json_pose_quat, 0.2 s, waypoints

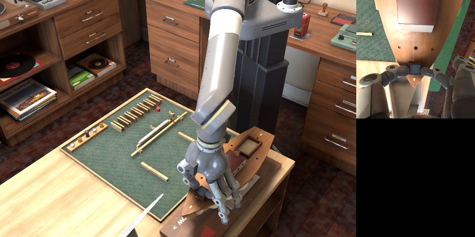R 538 585 977, 7 -1 -100, -39 92 -4, 26, tips 0 -27 158, 30 95 176, 0 22 160, -30 96 176. Base. Camera 888 1158 1806, -34 -69 -64, -89 46 -2
{"arm": {"position": [0.538, 0.585, 0.977], "rotation": [0.032, -0.197, 0.980, -0.012], "gripper": 0.026, "thumb": [0.000, -0.027, 0.158], "index": [0.030, 0.095, 0.176], "middle": [0.000, 0.022, 0.160], "ring": [-0.030, 0.096, 0.176]}, "base": [0.000, 0.000, 0.000]}

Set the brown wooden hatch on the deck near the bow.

{"arm": {"position": [0.540, 0.584, 0.975], "rotation": [0.000, -0.201, 0.979, 0.010], "gripper": 0.011, "thumb": [0.000, -0.021, 0.156], "index": [0.030, 0.095, 0.177], "middle": [0.000, 0.013, 0.156]}, "base": [0.001, 0.000, 0.001]}
